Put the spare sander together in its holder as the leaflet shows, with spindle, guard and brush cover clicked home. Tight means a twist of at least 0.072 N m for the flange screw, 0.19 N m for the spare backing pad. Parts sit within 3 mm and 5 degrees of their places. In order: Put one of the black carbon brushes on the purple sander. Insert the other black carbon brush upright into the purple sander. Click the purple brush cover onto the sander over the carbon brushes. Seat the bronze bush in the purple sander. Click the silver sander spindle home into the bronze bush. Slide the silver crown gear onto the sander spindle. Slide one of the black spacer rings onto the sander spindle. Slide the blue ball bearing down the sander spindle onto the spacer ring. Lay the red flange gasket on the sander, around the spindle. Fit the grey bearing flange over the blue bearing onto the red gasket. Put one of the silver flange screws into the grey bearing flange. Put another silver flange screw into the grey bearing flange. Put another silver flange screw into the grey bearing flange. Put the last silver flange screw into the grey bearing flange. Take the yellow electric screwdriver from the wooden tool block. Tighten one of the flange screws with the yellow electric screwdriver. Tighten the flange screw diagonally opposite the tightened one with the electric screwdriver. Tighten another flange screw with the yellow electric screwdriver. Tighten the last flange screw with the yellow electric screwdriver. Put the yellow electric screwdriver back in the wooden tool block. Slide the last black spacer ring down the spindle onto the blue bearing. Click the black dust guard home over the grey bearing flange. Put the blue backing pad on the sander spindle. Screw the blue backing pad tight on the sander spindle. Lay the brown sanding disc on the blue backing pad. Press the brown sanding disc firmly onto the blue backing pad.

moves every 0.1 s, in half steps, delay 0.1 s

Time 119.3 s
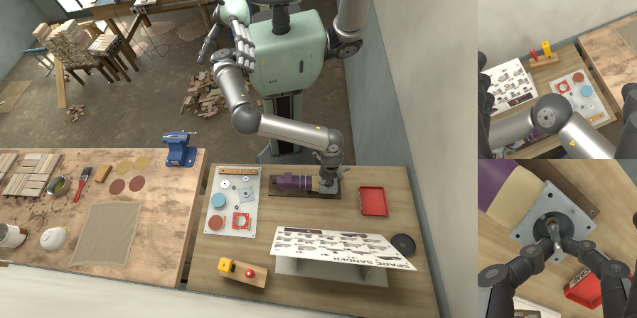C558 R545747357510599507578488562003t500489644i523578645m500509646r477589640e471648372 L467594378465561429416515553126t500576645i523426647m500426647r477426647e559575439

hold
R499498501
hold
R500498500
hold
R501500501
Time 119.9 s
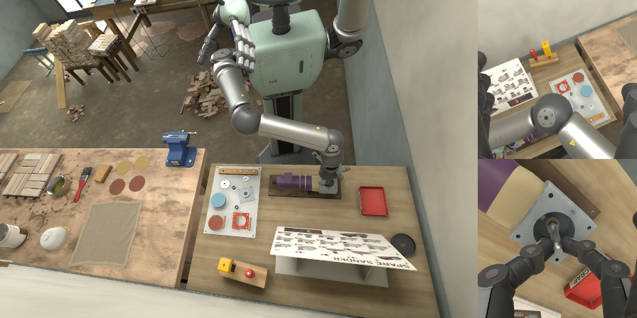C558 R545747357510599507578488562003t500489644i523578645m500509646r477589640e471648372 L467594378465561429416515553126t500576645i523426647m500426647r477426647e559575439

R501500504
R500500506
R498500504
R499502501
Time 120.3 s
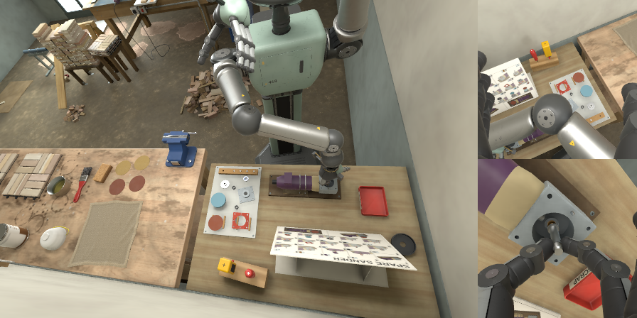C558 R545747357510599507578488562003t500489644i523578645m500509646r477589640e472648372 L467594378465561429416515553126t500576645i523426647m500426647r477426647e559575439

hold
R499498501
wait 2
R500502503
R500506503
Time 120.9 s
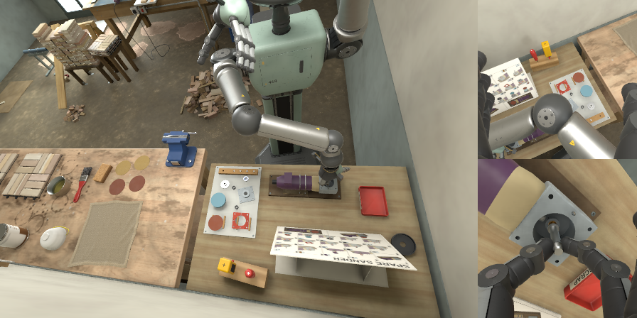C558 R545748357510599507578488562003t500489644i523578645m500509646r477589640e471649372 L467594378465561429416515553126t500576645i523426647m500426647r477426647e559575439

R499508501
R499508501
R500508503
R500508503
